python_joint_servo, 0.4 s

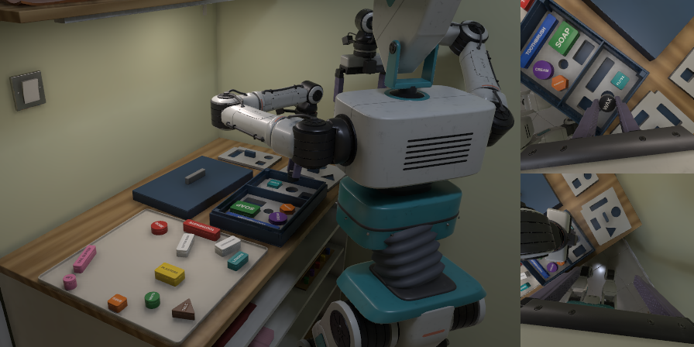R joints 124 24 -91 101 -57 97 -101, 367 -61 1094, 0 0 -100, 0 -100 0, 128. L joints 88 25 -88 100 86 -99 -18, 439 106 886, 1 15 -99, 100 -4 0, 38. Torso joints 320. Base. Camera -824 678 1523, 85 -31 -42, -33 -94 2
right.servo_j([2.162, 0.417, -1.582, 1.756, -0.995, 1.689, -1.770])
right.gripper.move(0.128)
left.servo_j([1.544, 0.432, -1.543, 1.742, 1.501, -1.731, -0.309])
left.gripper.move(0.038)
torso.move(0.320)
base.move(0.000, 0.000, 0.000)

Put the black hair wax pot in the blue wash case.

left.servo_j([1.496, 0.449, -1.565, 1.746, 1.456, -1.685, -0.328])
left.gripper.move(0.032)
